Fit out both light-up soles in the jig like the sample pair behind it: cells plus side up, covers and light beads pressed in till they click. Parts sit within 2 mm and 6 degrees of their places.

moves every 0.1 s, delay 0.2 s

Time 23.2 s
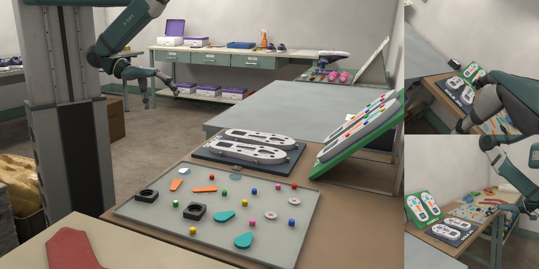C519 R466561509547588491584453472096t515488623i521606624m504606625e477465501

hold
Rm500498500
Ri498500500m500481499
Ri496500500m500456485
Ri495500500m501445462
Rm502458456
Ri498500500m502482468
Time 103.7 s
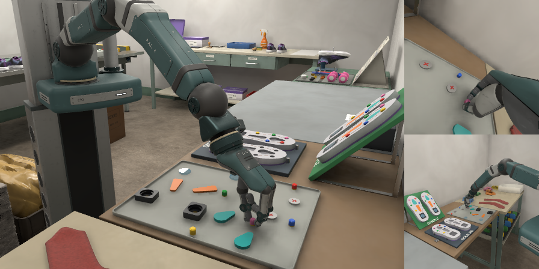C519 R523587387500600500567500425000t515536625i516559625m506544571e449491465

R516485544500493500500
R518494550500492500500m500500497
R519499552500492500500
R519500553501492500500
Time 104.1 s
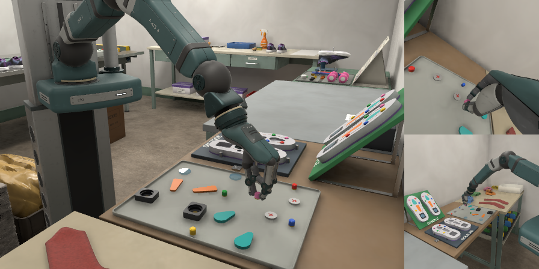C519 R528580401500600500572500430000t515537625i516559626m506544568e450481473

R520500554501491501500
R520500554501491501500
R520500554500491500500
R519500554500491500500
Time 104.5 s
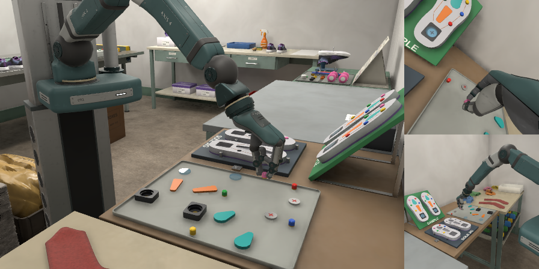C519 R535580423500600500580500440000t515537625i516559626m507544567e453476482

R520500554500491500500
R520500553500491500500
R520500553500491500500
R518501551500491500500
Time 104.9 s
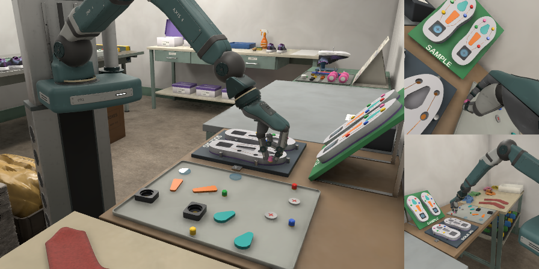C519 R544580447500600500588500452000t515537625i516559626m507544567e456472491

R515503543500493500500
R512505532501495500500
R507504518501497500500
hold
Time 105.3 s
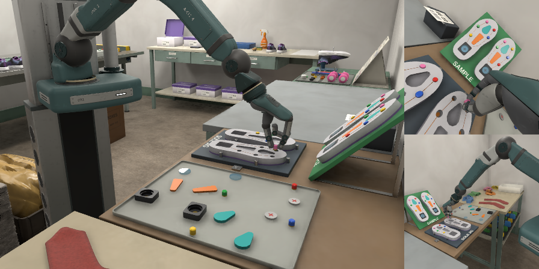C519 R549580462500600500592500461000t515537625i516559626m507544567e459472497

hold
hold
hold
R499502501
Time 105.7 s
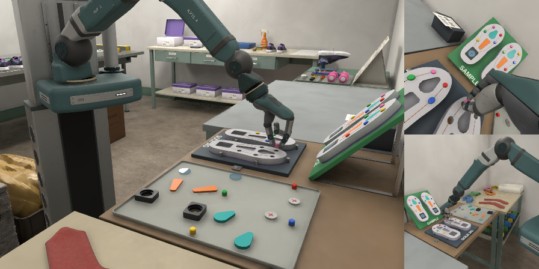C519 R551581466500600500593500462000t515537625i516559626m507544567e460472498

R498504501
R499505501
R500504500
R500504500
R500504500
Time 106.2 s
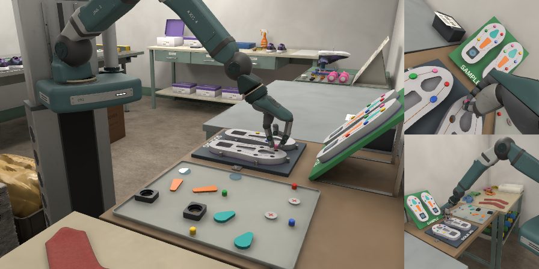C519 R550583466500600500593500462000t515537625i516559626m507544567e460473498

R500503500
hold
hold
Rt501504499i501496499
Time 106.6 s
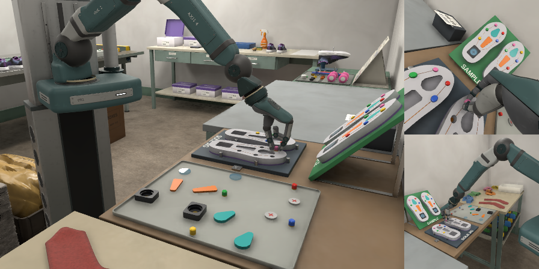C519 R550584466500600500593500462000t515537625i516559626m507544567e460473498

Rt500501500i500500501
Rt500498500i500502500
Rt500496500i499504500
Rt500496500i499504499
hold
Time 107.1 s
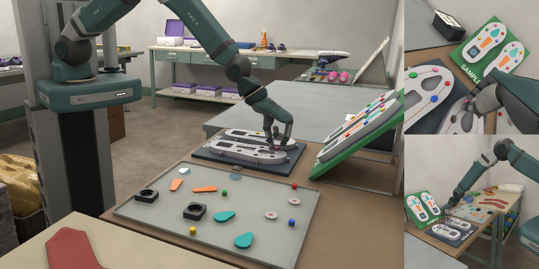C519 R550584466500600500593500462002t515535625i516560626m507544567e460473498

Rt500497500i499504500
Rt501496500i500502500
hold
hold
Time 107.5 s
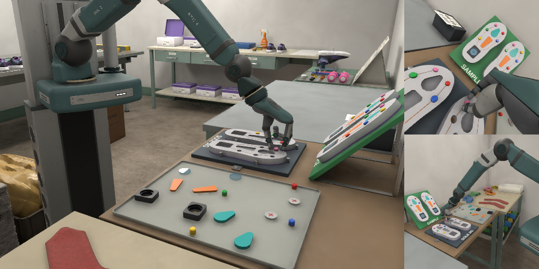C519 R550584466500600500593500462005t515533625i515563625m507544567e461473498

R499499500
R499495500t500503499i500498499m500500507
R500494500t500509498i501492498m500500505
Rt501516496i502486496m500500501
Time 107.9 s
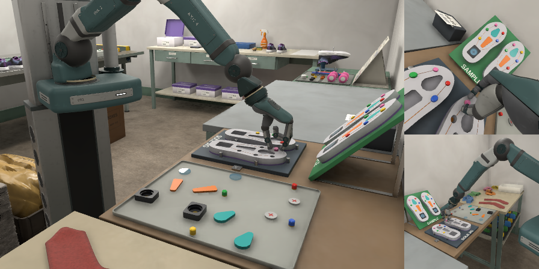C519 R550584466500600500593500462008t516531625i515564625m507544567e460473498

Rt500498501i500500501m500500503
Ri499505502m500500502
Rt499491502
Rt499503501i500498501m500500502
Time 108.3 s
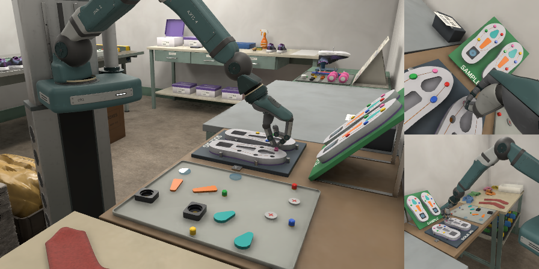C519 R550582466500600500593500462000t516538623i516557624m507543572e460472498

hold
Rt500506500i501495500
Rt501507500i501494500
R500500499500500501500i500494500
